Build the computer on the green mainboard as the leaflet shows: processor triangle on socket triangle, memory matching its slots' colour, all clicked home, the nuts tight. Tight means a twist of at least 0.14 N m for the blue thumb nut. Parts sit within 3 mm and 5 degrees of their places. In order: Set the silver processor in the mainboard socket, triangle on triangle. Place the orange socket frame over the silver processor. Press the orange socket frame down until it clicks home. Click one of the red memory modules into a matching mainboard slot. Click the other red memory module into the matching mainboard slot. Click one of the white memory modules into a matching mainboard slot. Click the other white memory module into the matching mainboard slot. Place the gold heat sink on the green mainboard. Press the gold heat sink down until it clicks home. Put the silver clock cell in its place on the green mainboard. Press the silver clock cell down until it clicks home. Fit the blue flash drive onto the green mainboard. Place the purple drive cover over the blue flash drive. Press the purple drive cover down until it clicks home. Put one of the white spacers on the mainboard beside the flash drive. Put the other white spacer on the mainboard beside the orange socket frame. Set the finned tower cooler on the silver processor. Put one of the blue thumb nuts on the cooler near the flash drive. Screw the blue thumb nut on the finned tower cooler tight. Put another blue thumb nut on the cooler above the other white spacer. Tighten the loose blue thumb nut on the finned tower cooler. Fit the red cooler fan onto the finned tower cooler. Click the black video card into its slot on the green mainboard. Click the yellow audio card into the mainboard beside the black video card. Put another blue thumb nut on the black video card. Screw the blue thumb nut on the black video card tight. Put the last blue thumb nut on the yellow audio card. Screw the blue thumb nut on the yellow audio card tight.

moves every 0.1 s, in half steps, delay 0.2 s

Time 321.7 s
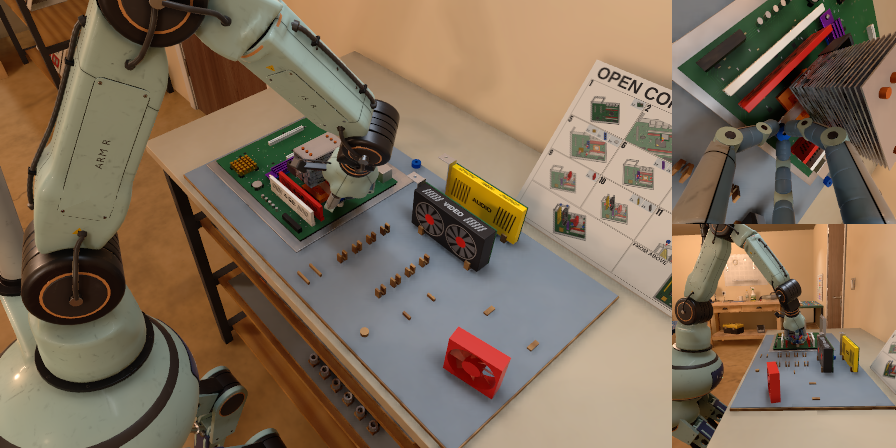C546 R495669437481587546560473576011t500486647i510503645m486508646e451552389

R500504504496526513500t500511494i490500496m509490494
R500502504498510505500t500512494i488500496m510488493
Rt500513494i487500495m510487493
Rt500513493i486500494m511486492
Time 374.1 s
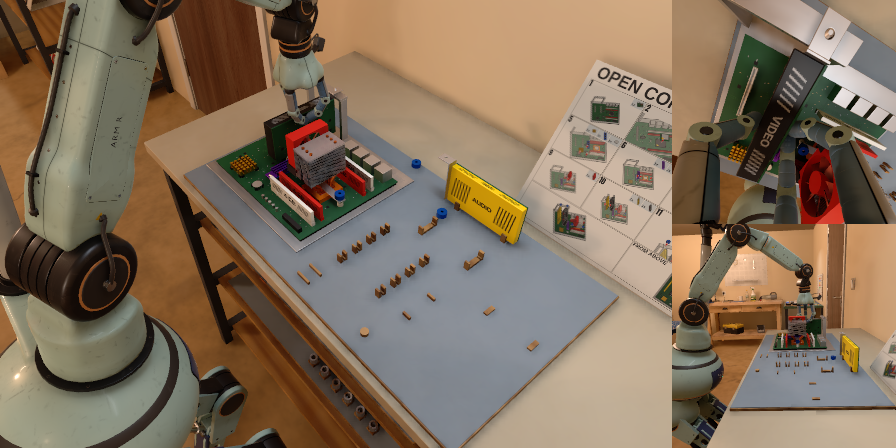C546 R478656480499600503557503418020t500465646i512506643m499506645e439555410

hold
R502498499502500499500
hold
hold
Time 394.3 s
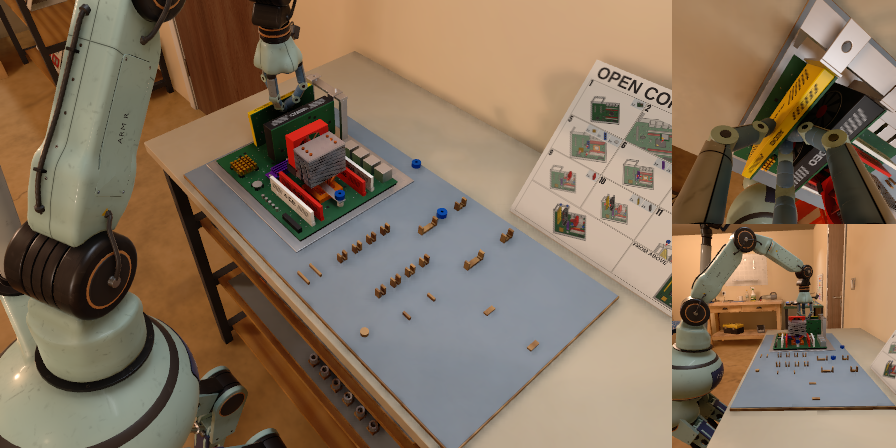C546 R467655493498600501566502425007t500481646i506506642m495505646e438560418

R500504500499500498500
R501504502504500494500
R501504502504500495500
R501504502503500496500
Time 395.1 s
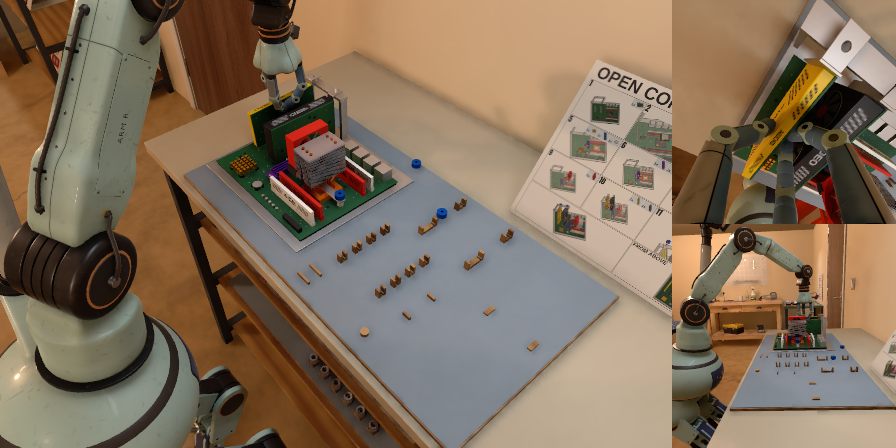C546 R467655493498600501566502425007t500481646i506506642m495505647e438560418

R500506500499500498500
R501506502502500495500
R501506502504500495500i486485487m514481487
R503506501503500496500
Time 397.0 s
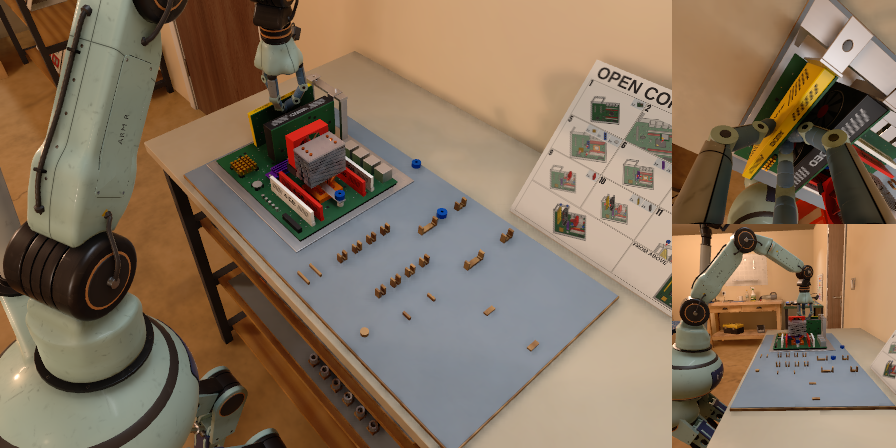C546 R467656493498600502566503425006t500482646i506507642m496506646e438560418

R500536500
R502538499
R503536501
hold
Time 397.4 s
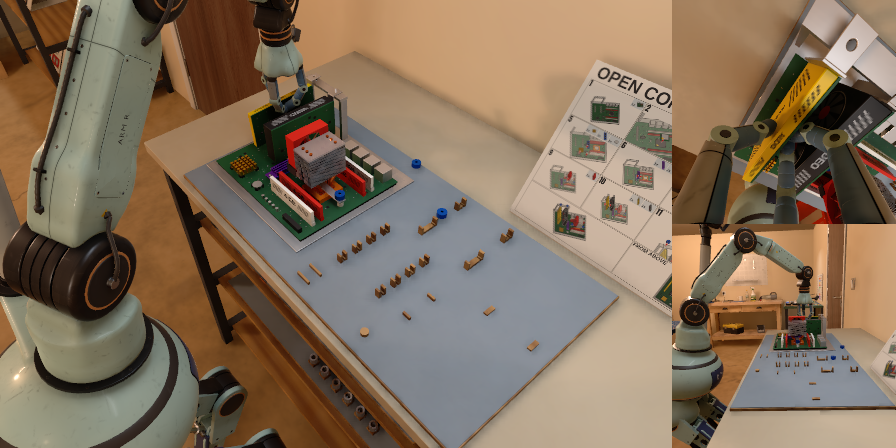C546 R467657493497600502566504425007t500482646i506507642m497506645e438560419

Rm522483481
hold
R500526500
R502508499
R502488499
R501476502
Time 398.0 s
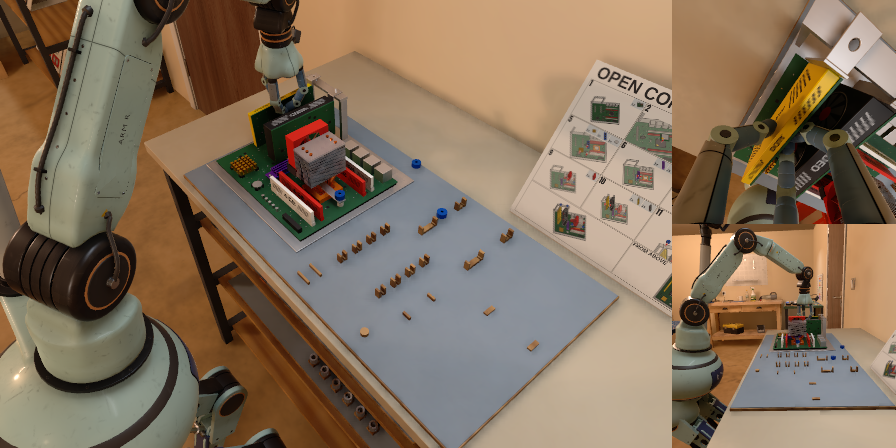C546 R467657493497600502566503425007t500482646i506507642m497506645e438560418

R501472502
R502486504496500500500
R504500507494502501500
R504504507
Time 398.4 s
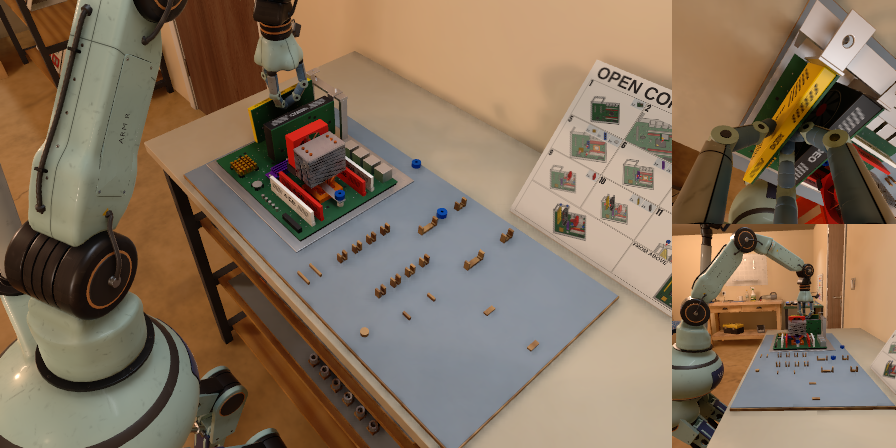C546 R467653493497600501566502425007t500482646i506507642m497506646e438560418

R501502502498500501500
hold
hold
hold
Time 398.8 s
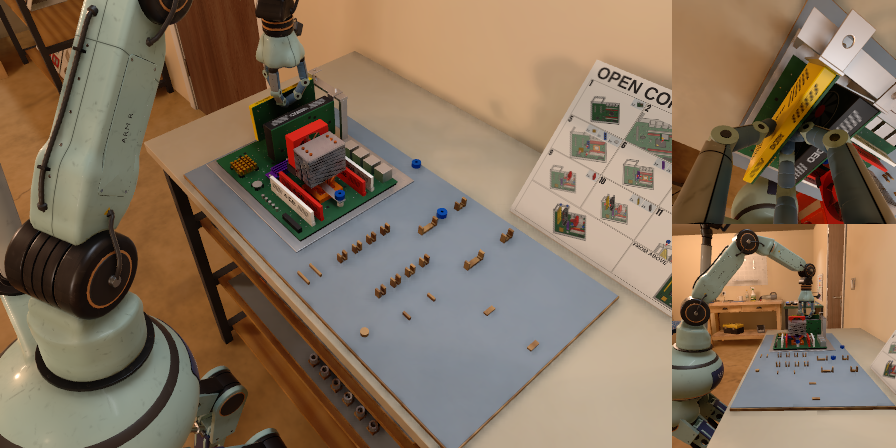C546 R467654494497600498566501425007t500482646i506507642m497506646e438561420

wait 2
R500502500501502502500
R500504500504506507500
R501506497504506507500
R501508497
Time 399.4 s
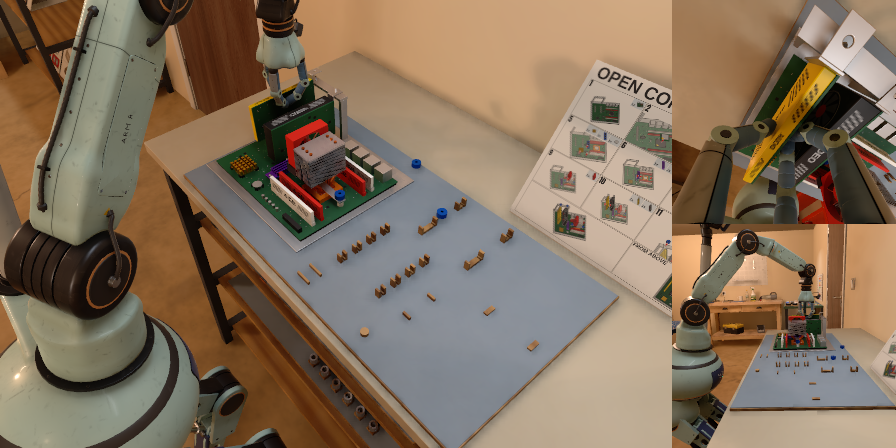C546 R467654494494600499564503423007t500482646i506507642m497506646e439561420

R500508500
R498508501
R500506500
R500504500
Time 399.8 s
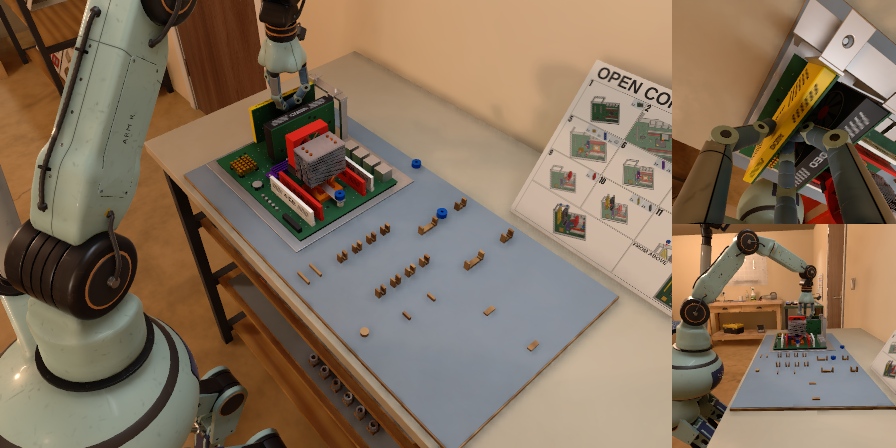C546 R467656494493600500563504423007t500482646i506507642m497506646e439562420

R500504500
R500504500
hold
hold
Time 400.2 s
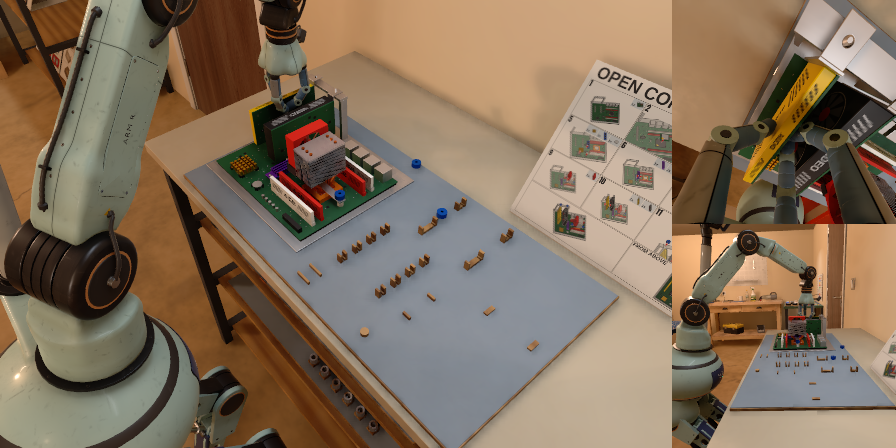C546 R467657494493600500563504423007t500482646i506507642m497506646e439562420

R500500500
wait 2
R500500500502500499500
R500500500504500498500
R500500500504500498500
hold
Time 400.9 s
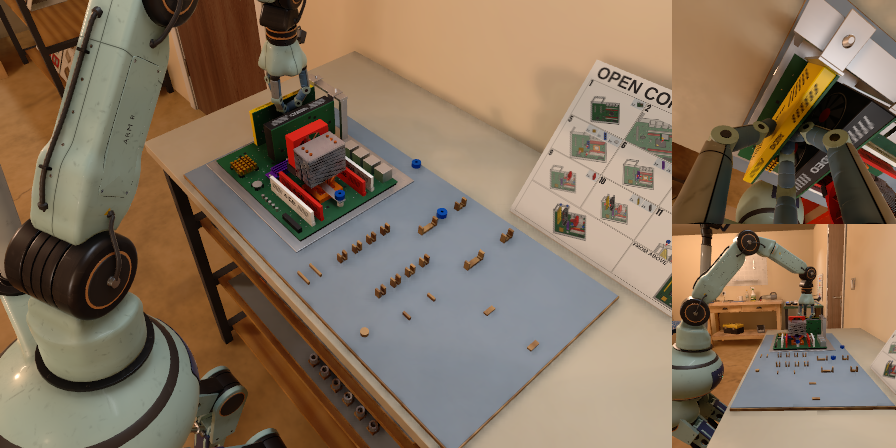C546 R467657494493600501563505423007t500482646i506507642m497506646e439561420

R500500500498500501500
R499500498496500505500
R499500498496500506500
R498500496497500504500
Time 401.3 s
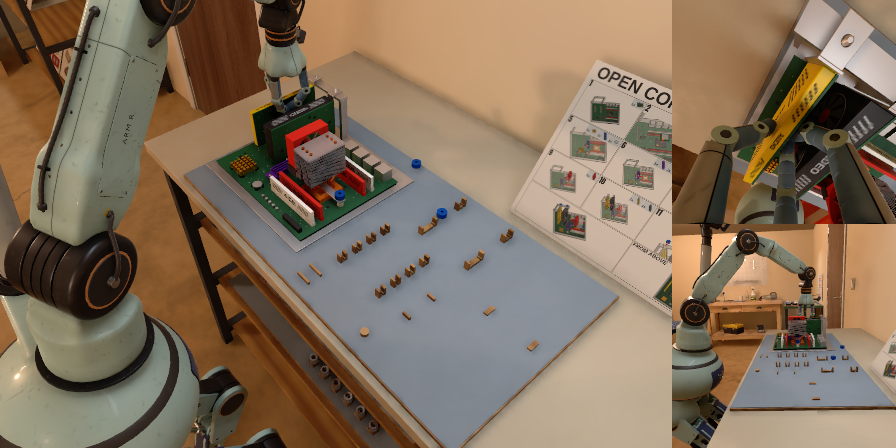C546 R467658494493600500563505423007t500482646i507507642m497506646e439562420

R499500498500500500500
R500500500504500495500
R501500502504500494500
R501500502503500496500
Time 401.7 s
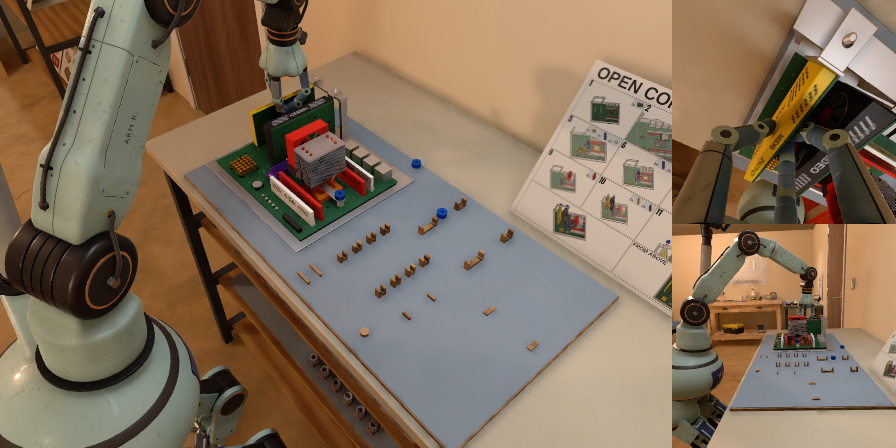C546 R467658494493600501563505423007t500482646i507507642m497506646e439562420

R500500500500500500500
R499500498496500505500
R497500499495500507500
hold
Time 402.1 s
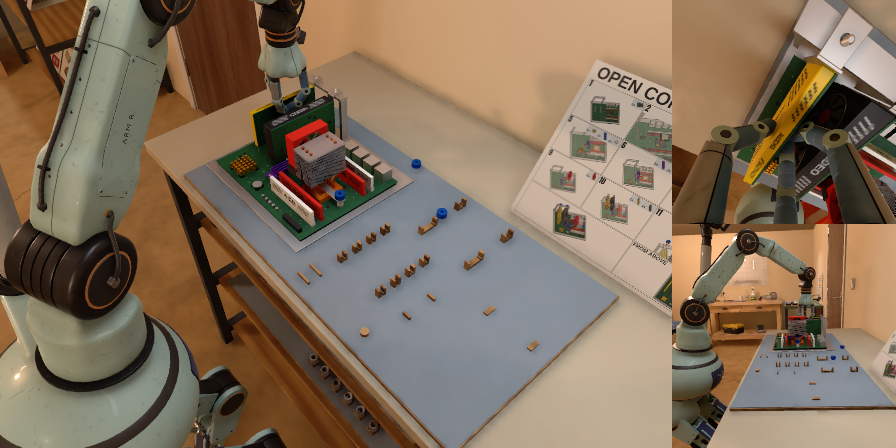C546 R467658494493600501563505423007t500482646i507507642m497506646e439562420

R499500498502500499500
R500500500504500495500
R501500502504500494500
R501500502503500496500
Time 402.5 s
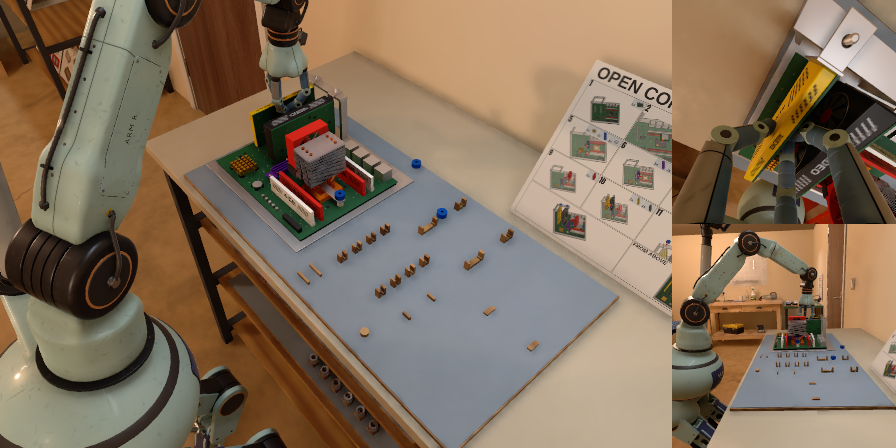C546 R467658494493600501563505423007t500482646i507507642m497506646e439562420

R500500500501500502500
R499498498496500505500
hold
R500502500500500500500
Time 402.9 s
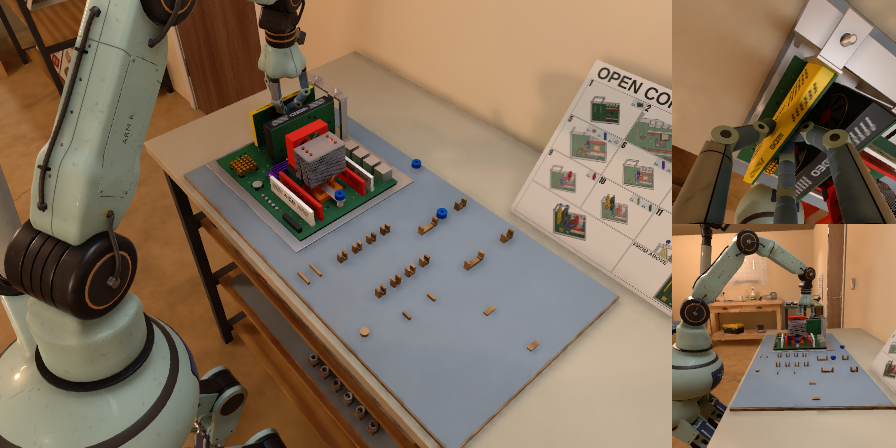C546 R467658494493600501563505423007t500482646i507507642m497506646e439562420

hold
hold
hold
hold
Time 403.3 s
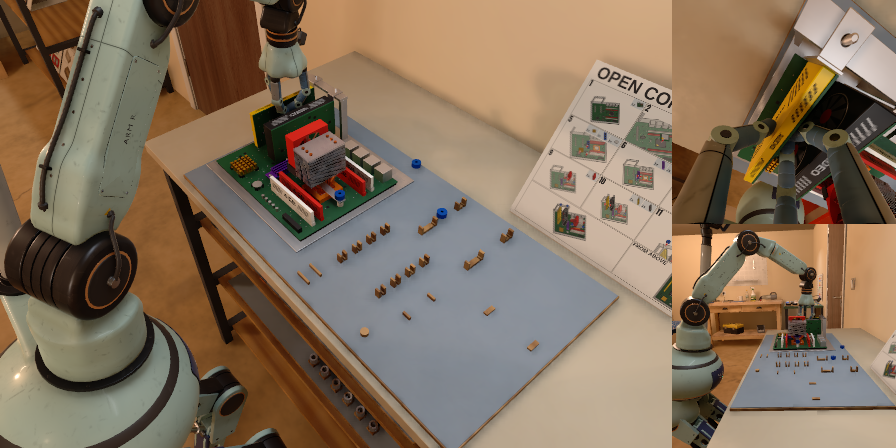C546 R467658494493600500563505423007t500482646i507507642m497506646e439562420

R500502500
R500506500
R500510500
R499514498
R499516498
R500520500
R500522500
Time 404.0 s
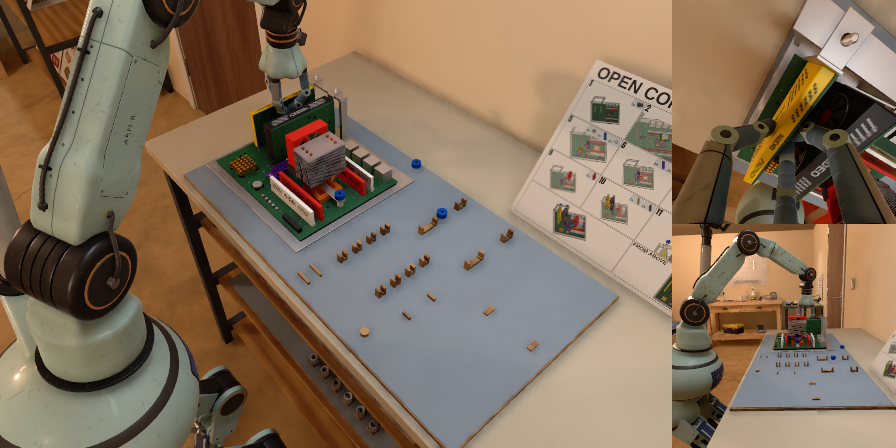C546 R467659494493600501563505423007t500482646i507507642m497506645e440562420

R500524500
R500528500
R500532500
R501500502t500522489
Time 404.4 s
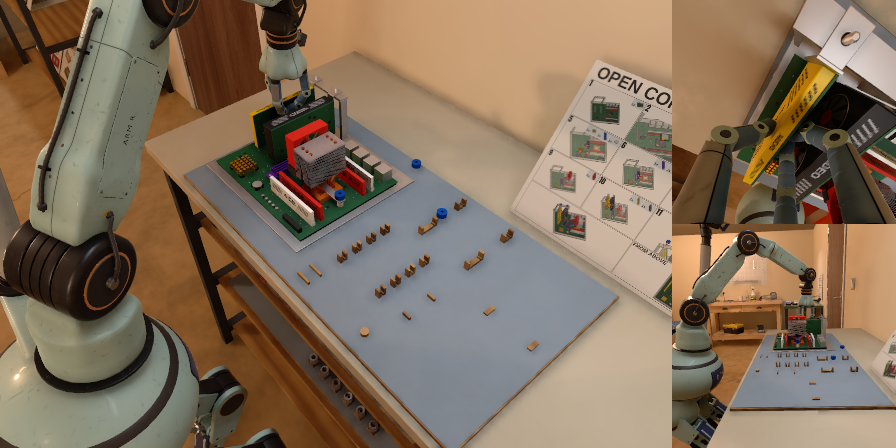C546 R467659494493600501563506423007t500482646i507507642m497506645e440562421

hold
R500504500500500500500
Ri484487488
hold
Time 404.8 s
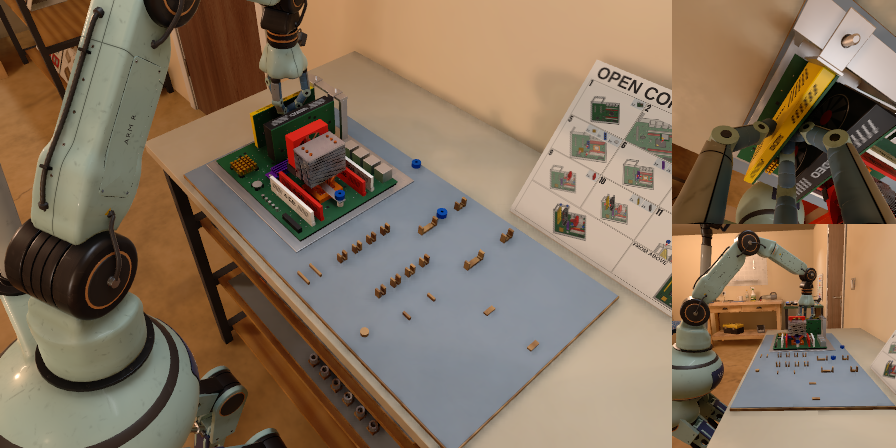C546 R467659494492600501563505423007t500482646i507507642m497507646e440562420

hold
R500500500
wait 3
Rt500517492i487490491m517486486
R500502500t500506498i495497498m506495496
Rt500499500i501500500m499500500
R499504498t500497500i504502500m496501500
Rt500495500i506502500m495502500
Rt500491500i510503502m484506500
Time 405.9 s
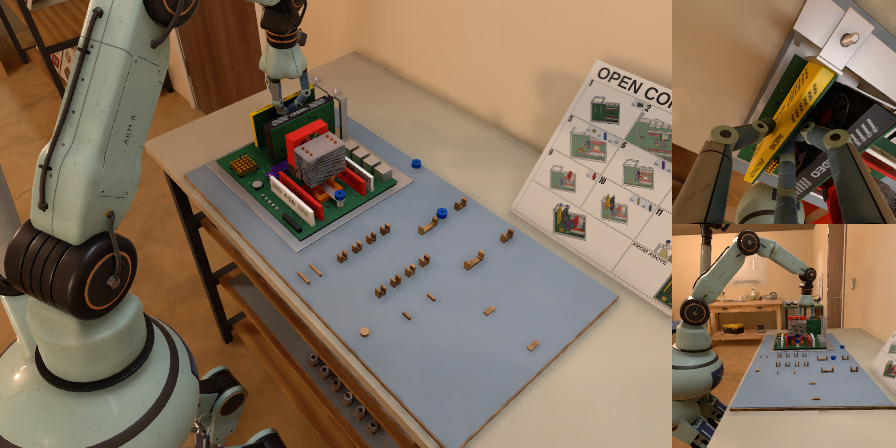C546 R467659494492600501563505423011t500480647i508508643m495508646e440562420

Ri510503503m482506500
Rt500499500i508503503m487504500
Ri505502502m494501500
Rm499500501
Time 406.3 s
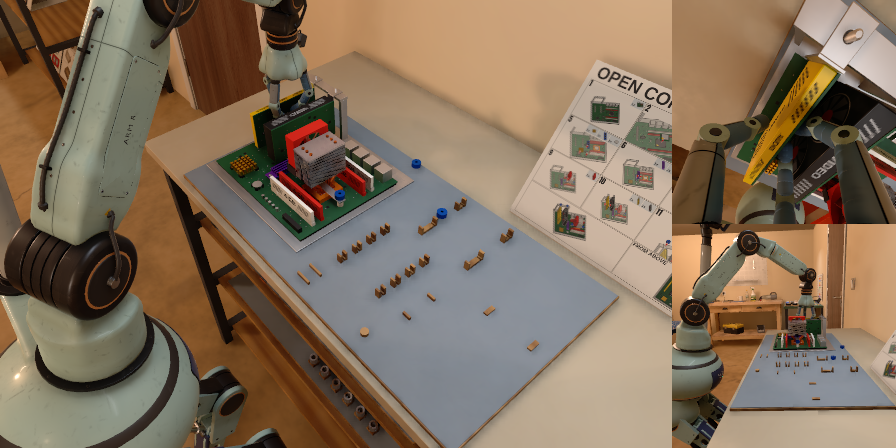C546 R467659494492600501563505423033t500472647i519511645m479513646e440562420

hold
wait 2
R500488500
R500478500
R500476500
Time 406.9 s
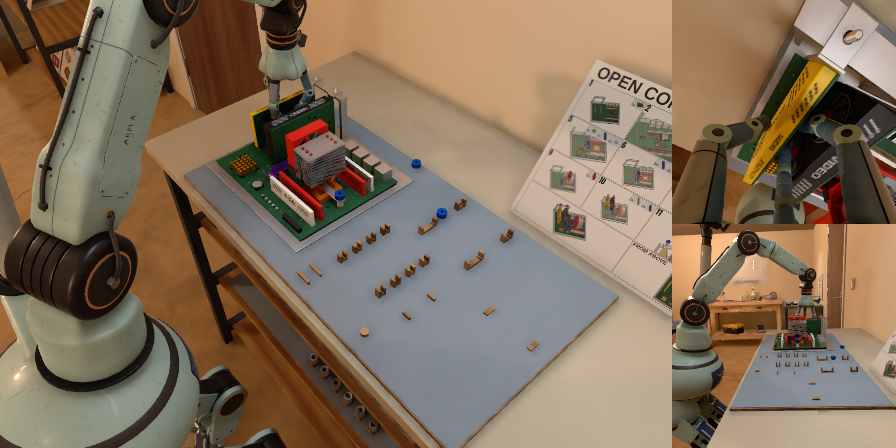C546 R467658494492600501563505423034t500475647i521512646m478513647e439562420

R500474500
R500460500
R500448500
R500456500
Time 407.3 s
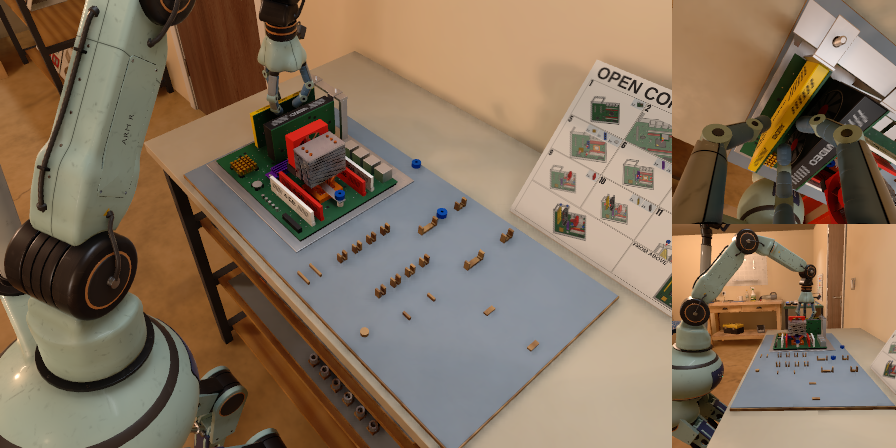C546 R467653494492600501563505423034t500475647i521512646m478513647e439560418

R500474500
R500488500
hold
hold
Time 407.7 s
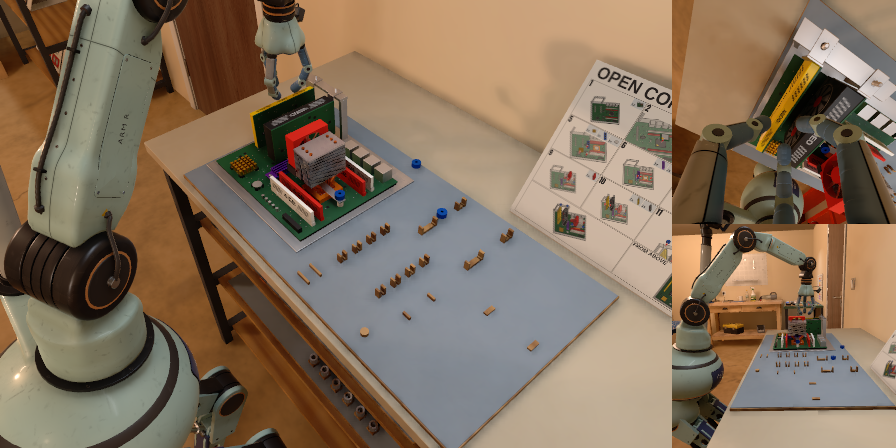C546 R467645494493600501563505423034t500475647i521512646m478513647e438559417

hold
Rt500498501i503502502m498501501
Rt500484505i515508505m486508504
Rt500465505i532518505m469518504
Rt500455500i542524499m458524499
Rt500462495i536521495m464521495
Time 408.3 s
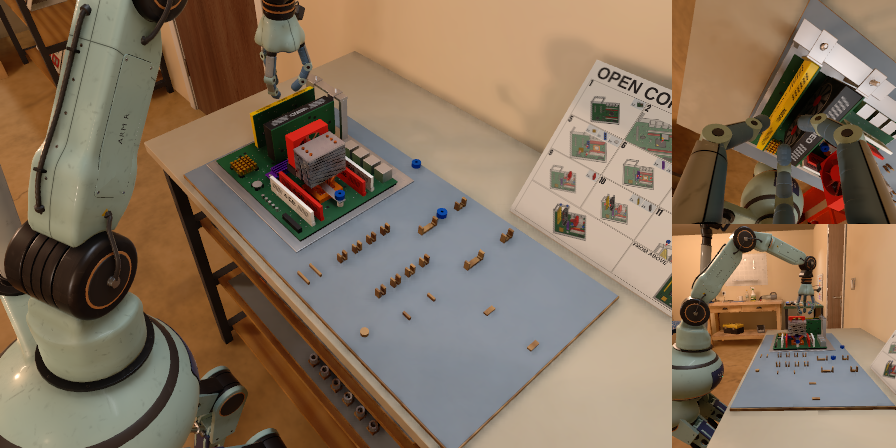C546 R467645494492600501563505423052t500465650i529517650m471517650e438559417

Rt500475495
Rt500488497
hold
hold
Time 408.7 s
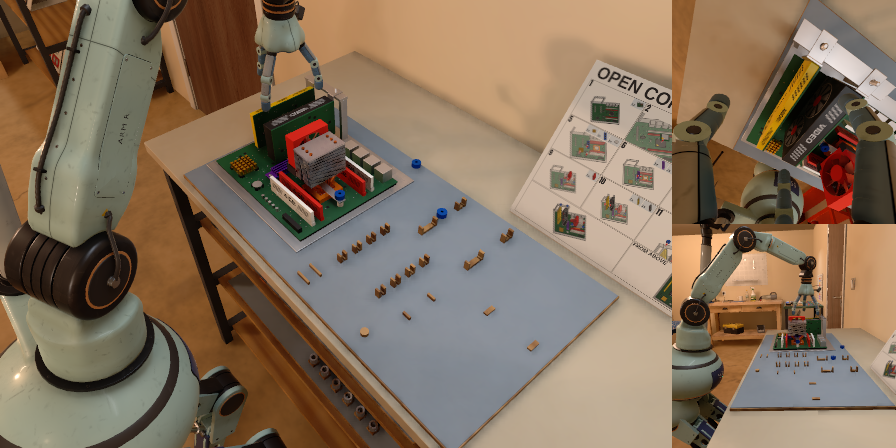C546 R467645494492600501563505423142t500418647i570540647m430541647e438559417

R504498495500494500500t500513500i489494500m511494500
R512496489500488500500
R522492482502482499500t500511499i490494500m510494500
R532490475502478499500t500506499i491494500m509494500
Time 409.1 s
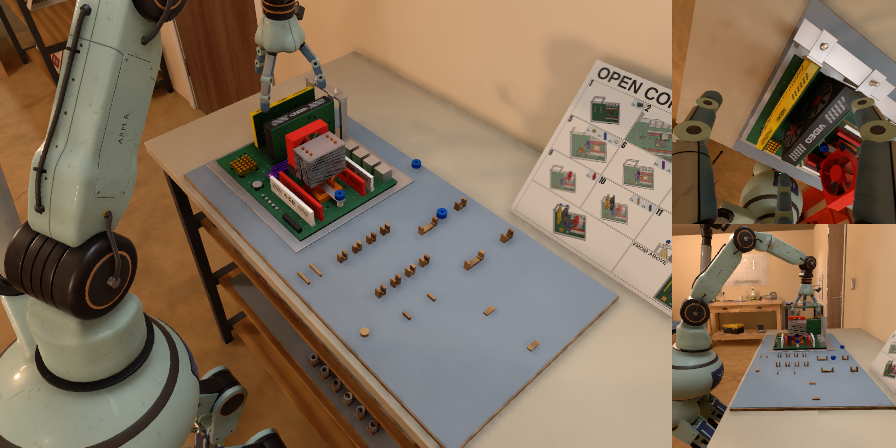C546 R468644493492600500565505425134t500425648i565537647m436538647e438558416

R536490470501474497500t500505500i490494500m510494500
R535492471501472497500t500505500i490494500m510494500
R536490470502472499500t500506500i490495500m510494500
R536490470502472499500t500508500i490494500m510494500
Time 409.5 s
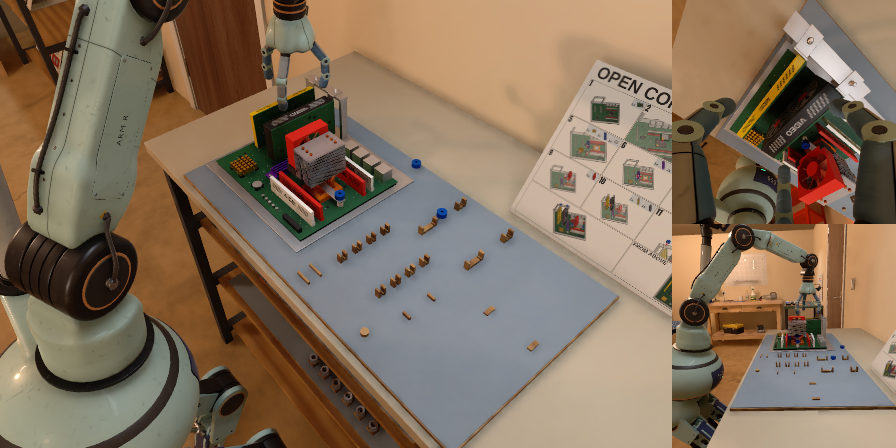C546 R475642488494600500578505437108t500434647i552530647m448530647e440557413

R536492470502472499500t500508500i490494500m510494500
R535492471501472497500t500509500i490494496m510494496
R535492471501472497500t500509499i490494491m510494491
R536494470502474499500t500509500i489494487m512493487
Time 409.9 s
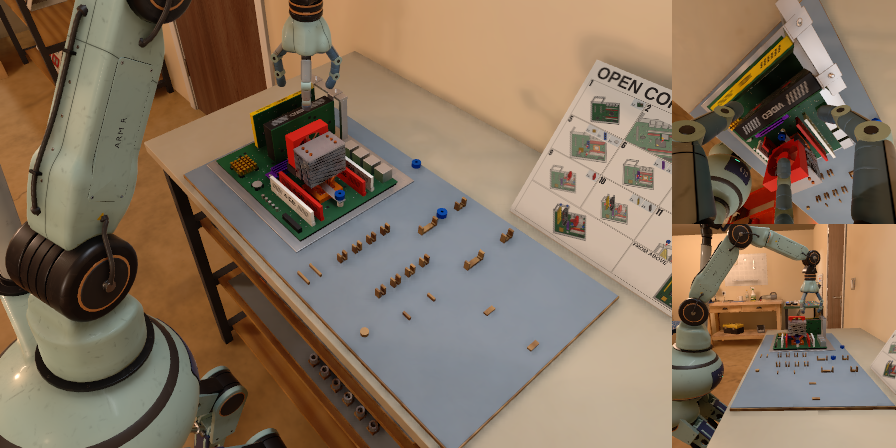C546 R484640480494600501591506458081t500445647i539522646m461522646e441556409

R536496470502474499500t500510498i490494490m510494490
R536498470501472497500t500512493i490495494m510495494
R536498473499472498500t500512489i492495498m508496498
R536500473499472498500t500512488m505497499
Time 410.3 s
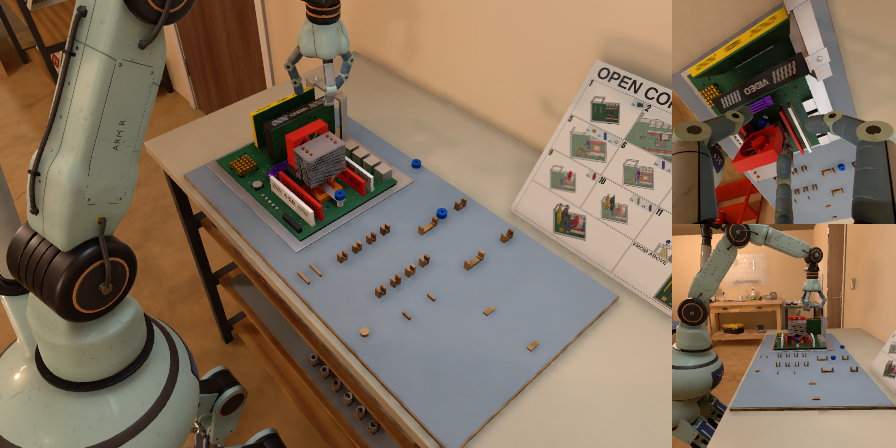C546 R491639474495600501597505475055t500456646i527516634m473515634e443555406

R536502470502472499500t500510493m503498500
R536502470502472499500t500508497
R536504470501472497500t500506499i499500500
R536510470501474497500t500503501
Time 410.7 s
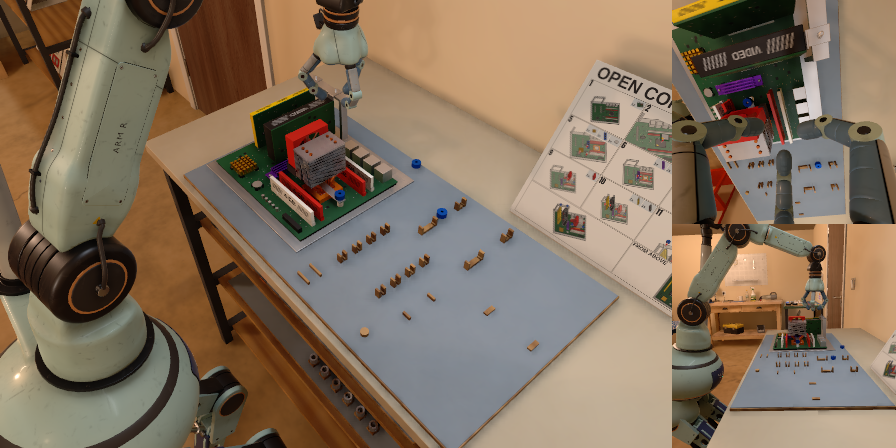C546 R499639468495600501600505497035t500471633i521512633m480512633e446555405

R536514470499472498500t500498500i492496496m507496496
R535516471499472498500t500502500i499500500m500500499
R535520471501472497500i501501500m499501500
R535524471502472499500i504502502
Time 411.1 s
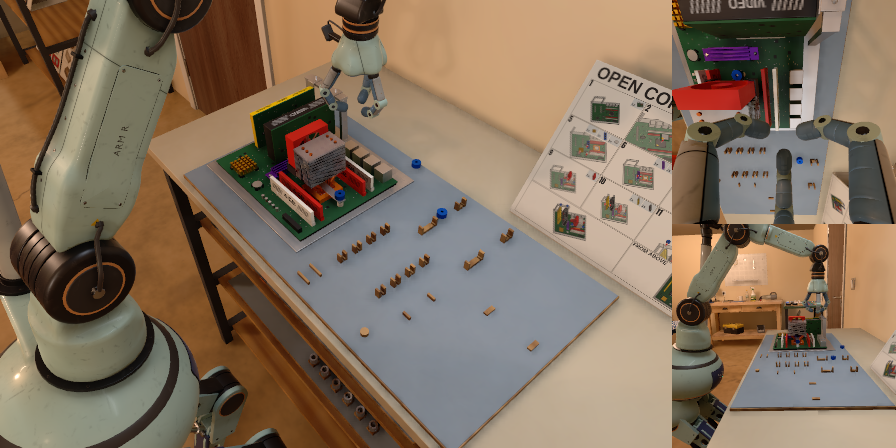C546 R508642461496600500598504521027t500474633i516510631m483510631e449556403

R536528470502472499500
R536532470499474498500m499500501
R535534471499474498500
R536534473501472497500
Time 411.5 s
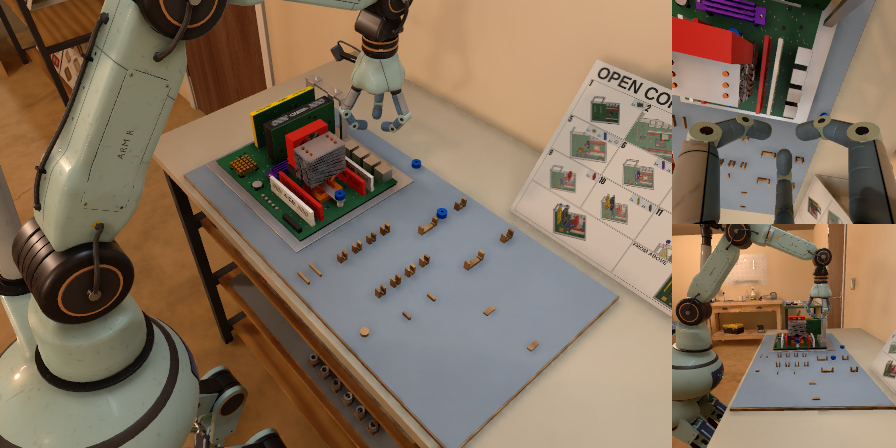C546 R516648454497600500591503541030t500477633i520512633m480512632e453558403

R536534473501472497500
R536534470501472497500
R536534470501472497500
R536536470499472498500
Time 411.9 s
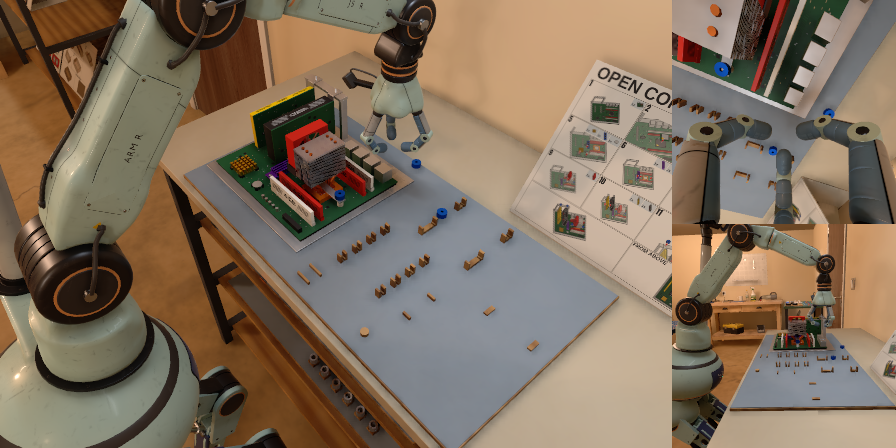C546 R522655449498600500582502558030t500477633i520512633m480511633e458561402

R535536471499474498500
R535536471499474498500
R536532470501472497500
R536532470501472497500
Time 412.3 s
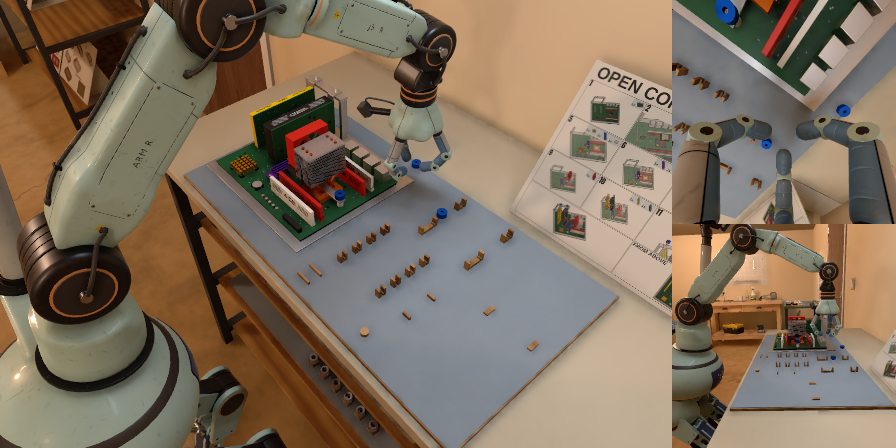C546 R531664441499600500566501575030t500477633i520512633m480511633e463565402

R535532471499472498500
R535530471499474498500
R534526474499476498500
R528522479500480500500
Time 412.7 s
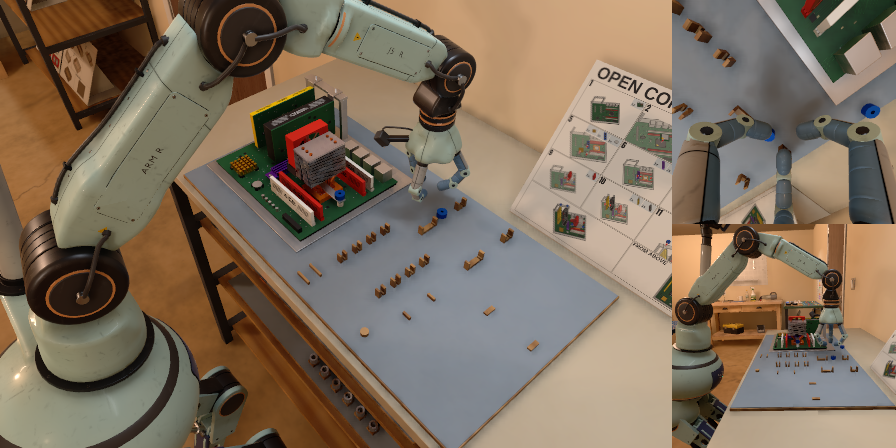C546 R539671435499600500548500588030t500477633i520512633m480511633e469570400

R517518485500486500500
R511510490501490497500
R504506495
hold
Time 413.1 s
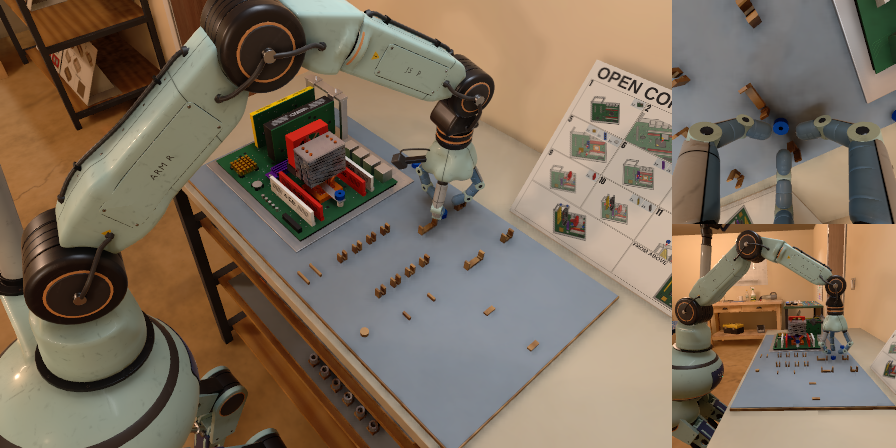C546 R544674431499600500538500593030t500477633i520512633m480511633e473573400

hold
hold
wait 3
R499502498
R498506496498500501500
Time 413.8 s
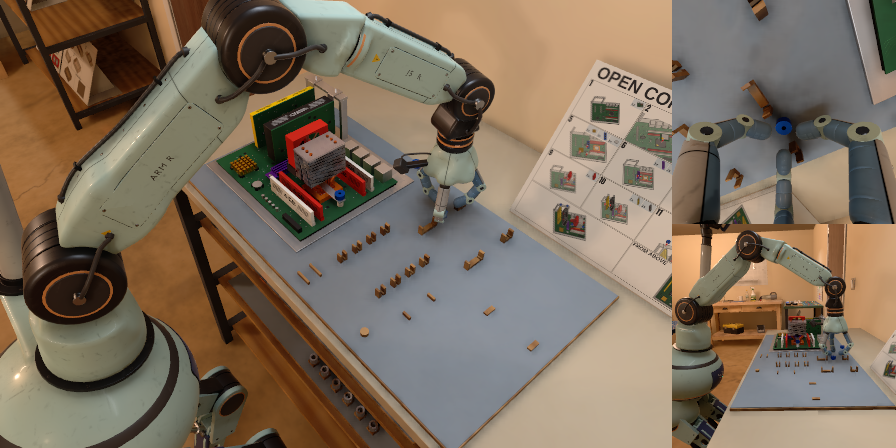C546 R544675431500600500537499593030t500477633i520512633m480511633e473573400

R498508496
R500510500
R500512500
R500512500
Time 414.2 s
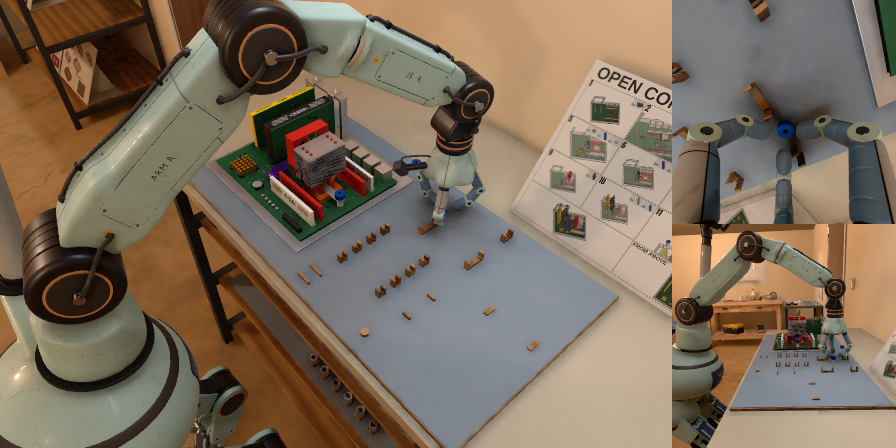C546 R544677430500600500537500593030t500477633i520512633m480511633e473573400

R500500500
hold
hold
hold
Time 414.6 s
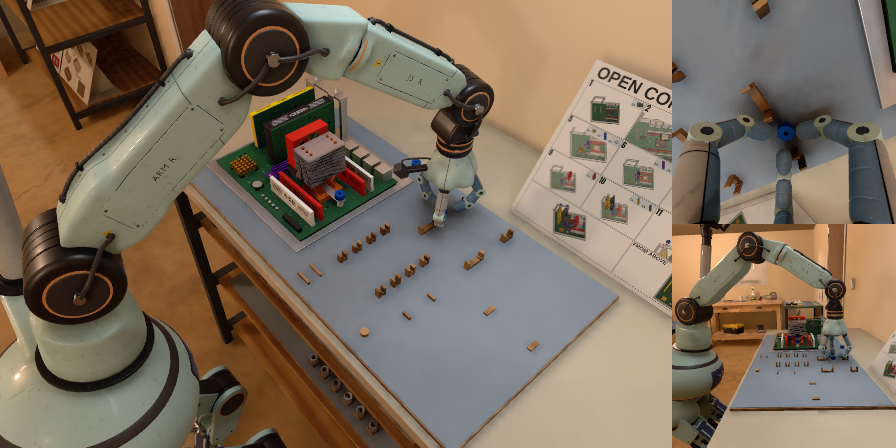C546 R544677430500600500537500593030t500477633i520512633m480511633e473574400

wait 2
Rt500502500i498499500m502499500
Rt500505500i495497500m505498500
R498500501m505497500
Rt500504500i495497500m505497500
Rt500503500i495497500m505497500
Rt500503500i495497500m505497500
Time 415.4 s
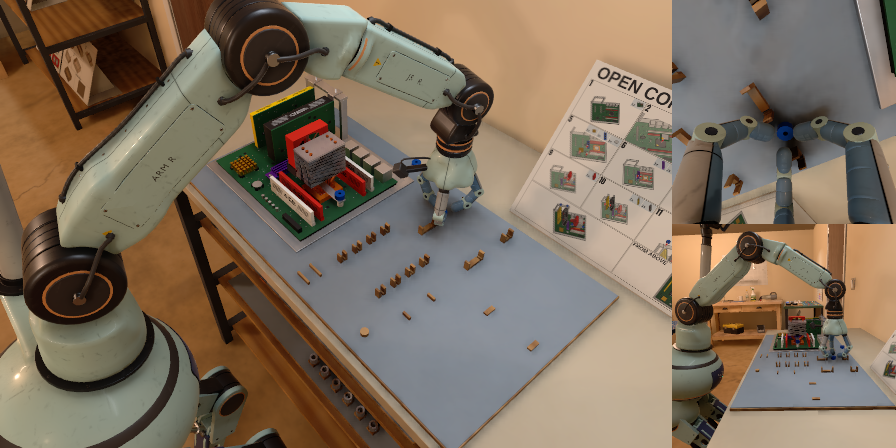C546 R543677431500600500537500593021t500482633i516509633m484509633e473573400

Rt500504500i495497500m505497500
Rt500504500i495497500m505497500
Rt500505500i495497500m505497500
Rt500505500i495497500m505497500
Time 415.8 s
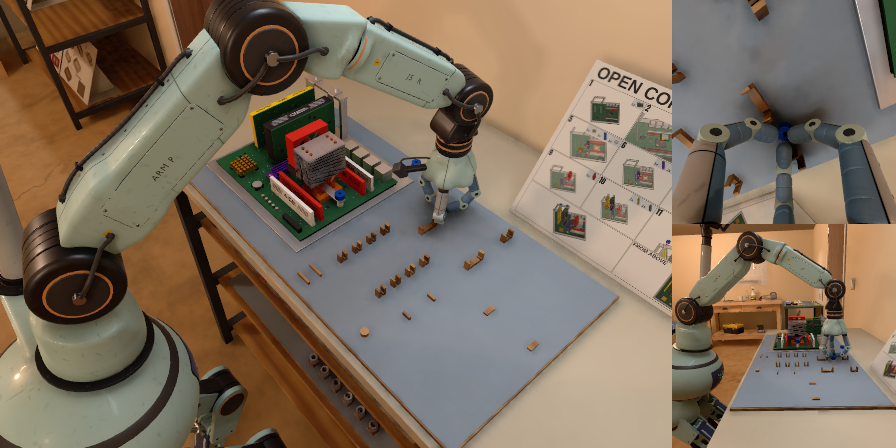C546 R543677431500600500537500593008t500486633i510506633m490506633e473573400

Rt500505500i495497500m505497500
Rt500505500i496498499m504498499
R500502500t500505500
Rt500503498i495497496m505497496
